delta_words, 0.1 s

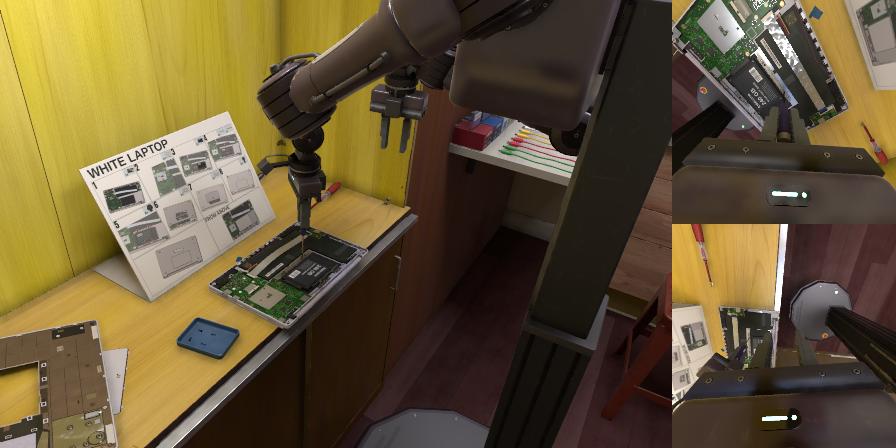R 149 454 1049, 0 100 1, 92 0 -38, 32. L -42 621 992, 0 100 0, -30 0 96, 15. Base. Camera 1501, 3 54 84, 100 -5 0

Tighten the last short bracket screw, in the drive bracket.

R right 0 L down 1 away 1 ccw 25 close 15 B500500500
